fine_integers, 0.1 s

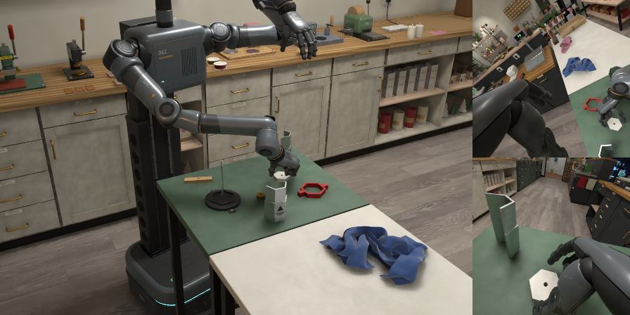R 578 134 30, -39 13 -91, 42 91 -5, 45, tips 17 4 124, 27 88 125, 6 44 75, -13 40 67. L 500 247 440, 0 0 -100, -100 0 0, 96, tips 17 13 122, 29 -106 123, 6 -107 125, -18 -107 121. Base. Camera 1707 -999 923, -69 56 -46, 63 77 -1
57797,13413,3009,-5918,-26487,-611,4501,1705,439,12359,2732,8804,12497,560,4375,7513,-1311,4038,6696,49961,24726,43957,22214,-22213,-6,9600,1685,1263,12196,2906,-10597,12349,560,-10689,12459,-1799,-10703,12099,0,0,0

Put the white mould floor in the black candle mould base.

57926,13353,1694,-6025,-26397,-584,4290,1705,639,12359,2732,8504,12497,560,4356,7487,-1311,4037,6608,49990,24728,43971,22214,-22214,-5,9600,1684,1263,12196,2906,-10597,12349,560,-10689,12459,-1799,-10703,12099,1,0,-3
